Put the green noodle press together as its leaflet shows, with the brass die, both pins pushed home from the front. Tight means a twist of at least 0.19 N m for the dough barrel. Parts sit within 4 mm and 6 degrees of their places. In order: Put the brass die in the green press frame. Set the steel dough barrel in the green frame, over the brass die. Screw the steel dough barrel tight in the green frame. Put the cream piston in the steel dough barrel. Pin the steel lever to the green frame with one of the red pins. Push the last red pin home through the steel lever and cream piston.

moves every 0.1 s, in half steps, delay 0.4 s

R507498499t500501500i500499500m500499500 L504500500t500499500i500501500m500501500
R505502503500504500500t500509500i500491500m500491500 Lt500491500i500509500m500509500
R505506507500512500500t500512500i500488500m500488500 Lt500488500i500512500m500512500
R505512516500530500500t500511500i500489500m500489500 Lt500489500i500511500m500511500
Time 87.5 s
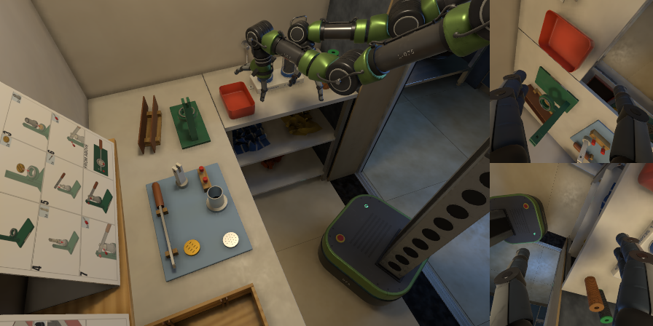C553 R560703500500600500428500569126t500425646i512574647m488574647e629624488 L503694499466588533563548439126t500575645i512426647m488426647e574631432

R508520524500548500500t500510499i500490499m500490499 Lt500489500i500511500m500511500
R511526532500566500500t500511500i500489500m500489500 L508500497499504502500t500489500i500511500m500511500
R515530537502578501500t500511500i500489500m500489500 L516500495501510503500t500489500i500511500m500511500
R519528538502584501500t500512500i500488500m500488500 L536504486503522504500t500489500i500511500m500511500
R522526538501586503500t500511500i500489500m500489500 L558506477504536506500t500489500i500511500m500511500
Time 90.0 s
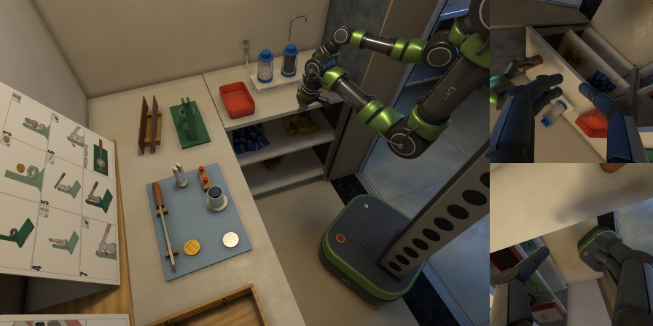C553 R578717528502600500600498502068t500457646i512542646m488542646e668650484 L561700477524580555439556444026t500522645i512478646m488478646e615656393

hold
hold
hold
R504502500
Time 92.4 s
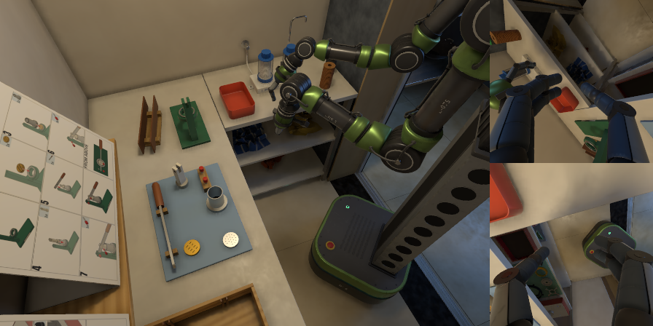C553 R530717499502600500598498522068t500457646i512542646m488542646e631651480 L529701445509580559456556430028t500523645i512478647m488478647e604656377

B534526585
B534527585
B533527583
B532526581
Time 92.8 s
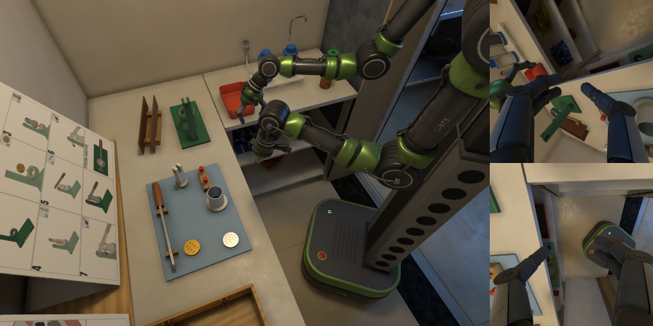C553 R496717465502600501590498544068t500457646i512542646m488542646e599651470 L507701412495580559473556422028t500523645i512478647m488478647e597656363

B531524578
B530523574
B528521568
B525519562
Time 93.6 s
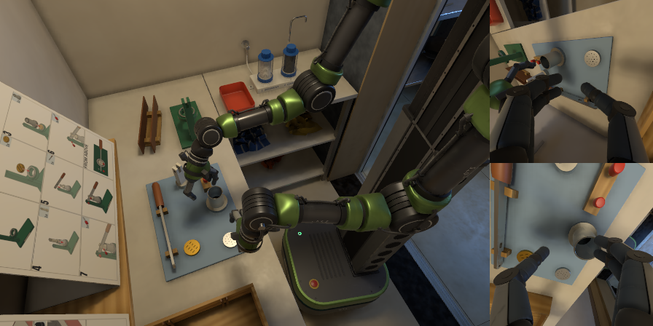C553 R458717381501600502562498578068t500457646i512542646m488542646e548650430 L491701338470580551510556418028t500523645i512478647m488478647e593656334

B509506522
B505503512
hold
hold
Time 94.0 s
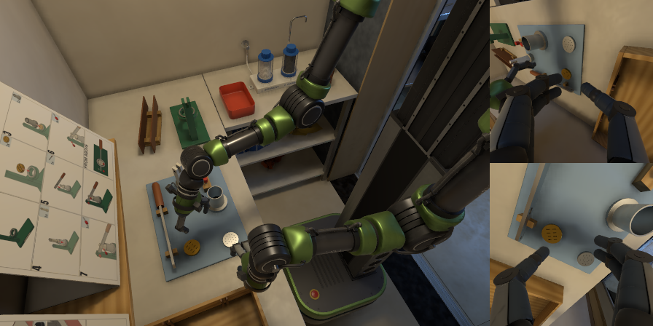C553 R456717357501600502552498585068t500457646i512542646m488542646e538650415 L494701318464580547520556420028t500523645i512478647m488478647e594656326

hold
hold
hold
hold
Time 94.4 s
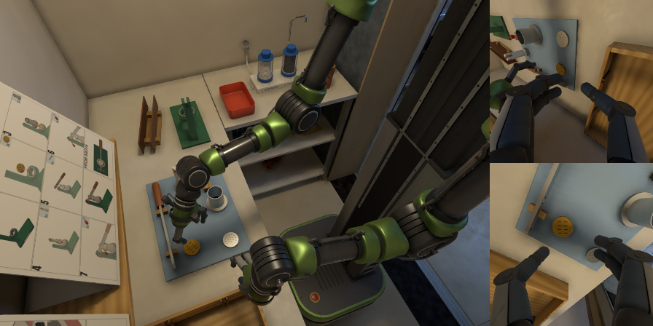C553 R455717353501600502550498586068t500457646i512542646m488542646e537650413 L494701315463580546522556420028t500523645i512478647m488478647e595656324

R497508496
R496520496
R487542489
R479562483500498500500
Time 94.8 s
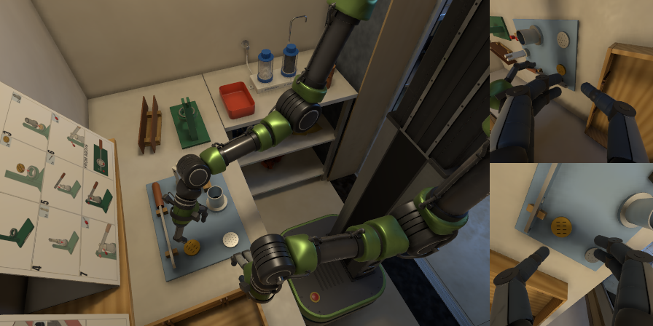C553 R455717353501600501550498586068t500457646i512542646m488542646e536650413 L494701315463580546522556420028t500523645i512478647m488478647e594656324

R474572480
R476572481499498502500
R480556486499498502500
R489540490
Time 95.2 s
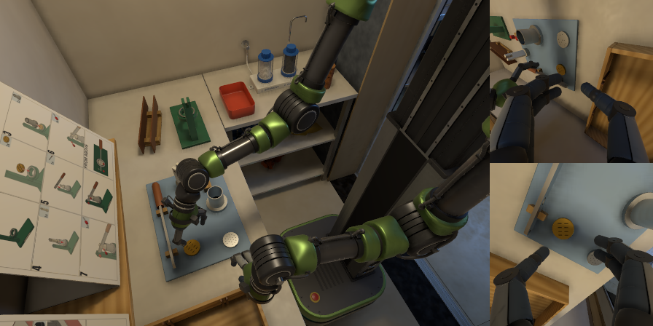C553 R453723351501600502550498587068t500457646i512542646m488542646e533649411 L494701315463580546522556420028t500523645i512478647m488478647e594656324

R496520496
hold
hold
hold
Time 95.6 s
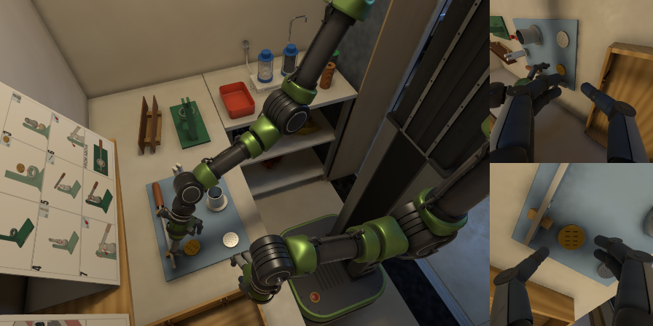C553 R449733348501600502549498587068t500457646i512542646m488542646e526645406 L494701315463580546522556420028t500523645i512478647m488478647e594656324

hold
hold
hold
R502496501
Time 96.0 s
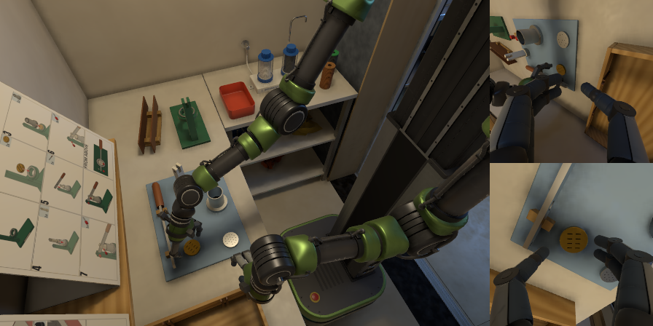C553 R449734348501600501549499587068t500457646i512542646m488542646e525644405 L494701315463580546522556420028t500523645i512478647m488478647e594656324

R503496499
hold
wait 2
R502504501
R502512501
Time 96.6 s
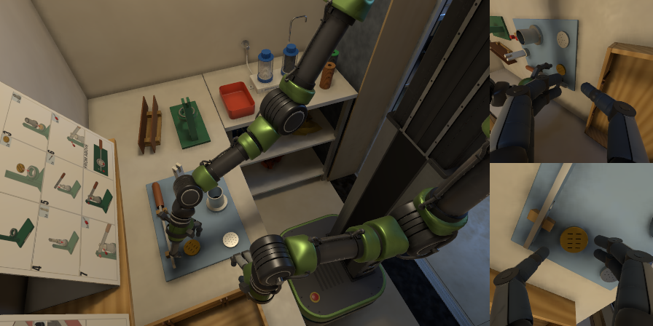C553 R449734348501600501549499587068t500457646i512542646m488542646e525644405 L494701315463580546522556420028t500523645i512478647m488478647e594656324

R504528500
R506538501
R506544501
R504540502
R502530501
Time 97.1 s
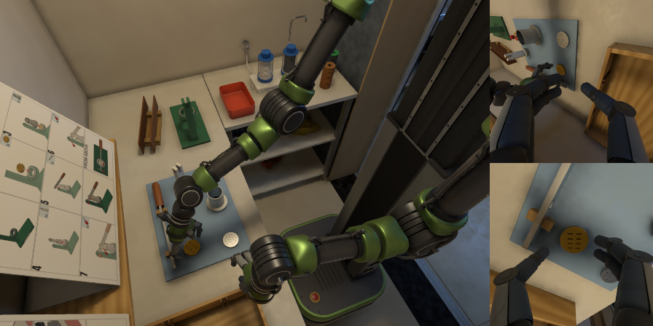C553 R449736348501600501549498587068t500457646i512542646m488542646e524643405 L494701315463580546522556420028t500523645i512478647m488478647e594656324

R503520504
R504510502
R504504502
hold
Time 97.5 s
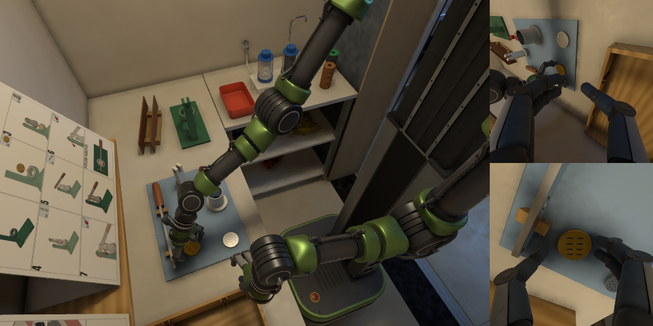C553 R450743348501600501549498587068t500457646i512542646m488542646e520640402 L494701315463580546522556420028t500523645i512478647m488478647e594656324

hold
Rt500499500
hold
hold
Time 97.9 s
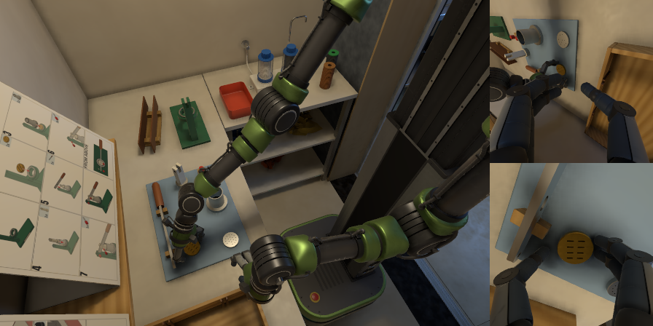C553 R450744348500600501549499587067t500457646i512542646m488542646e519639401 L494701315463580546522556420028t500523645i512478647m488478647e594656324

Rt500508500i500492500m500492500
Rt500512500i500488500m500488500
Rt500512500i500488500m500488500
Rt500501500i500501500m500499500
Rt500504498i500499499m500498499
Rt500512496i500493498m500492498
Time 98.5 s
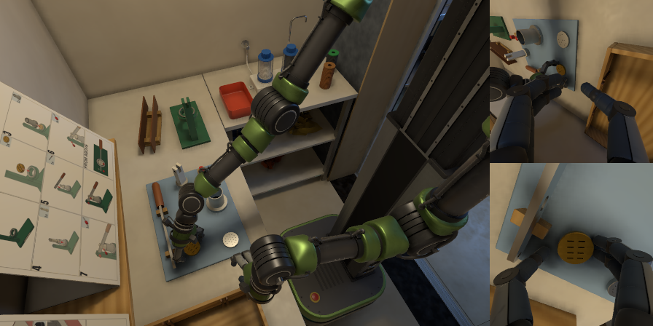C553 R450744348500600501549499587058t500462646i512537646m488537646e519639401 L494701315463580546522556420028t500523645i512478647m488478647e594656324

Rt500518495i500487497m500487497
hold
R504492502t500520496i500483497m500482497
R503480504
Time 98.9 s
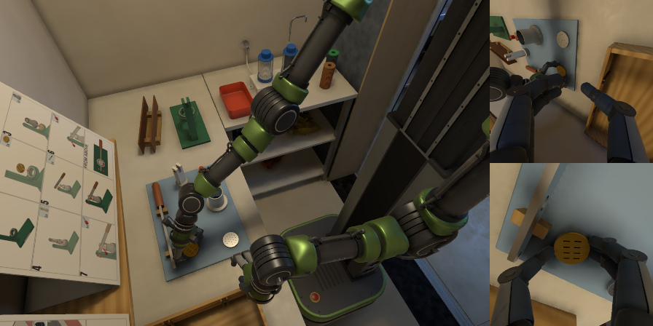C553 R450744348500600501549499587048t500467644i512533646m488533646e519639401 L494701315463580546522556420028t500523645i512478647m488478647e594656324

R508466511498502499500t500519495
R516450526498506499500m500482496
R526434551498510499500
R536420576500514500500
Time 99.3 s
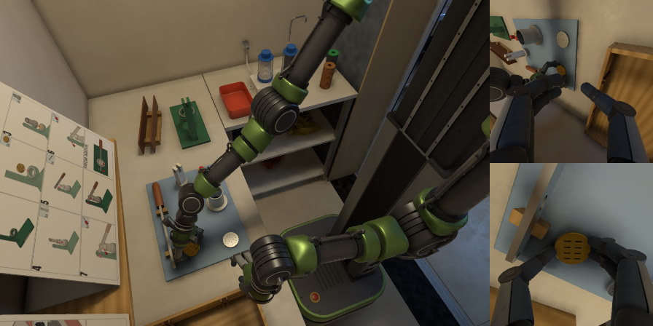C553 R450743348501600501549498587046t500469644i512531646m488532646e519640402 L494701315463580546522556420028t500523645i512478647m488478647e594656324

R542412599500518500500
R543406615500522500500
R537402628500524500500
R532402634500526500500
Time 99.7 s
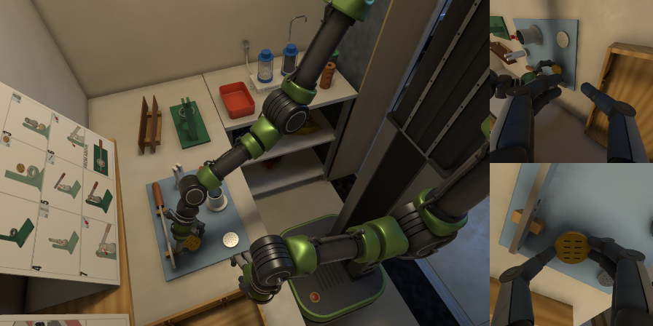C553 R453735354501600500552499585046t500469644i512531646m488532646e531648410 L494701315463580546522556420028t500523645i512478647m488478647e595656324

R527406639500528500500
R521408642500528500500
R517412645500528500500
R512414647500528500500
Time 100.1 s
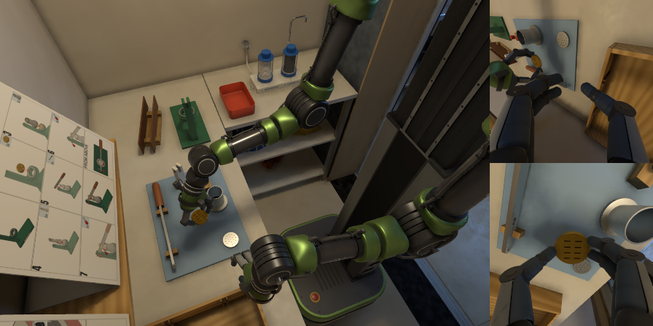C553 R459720373501600500563500578046t500469644i512531646m488532646e548654423 L494701315463580546522556420028t500523645i512478647m488478647e594656324

R507418648500530500500
R500420649501530498500
R493424653503530499500
R491428654503530499500
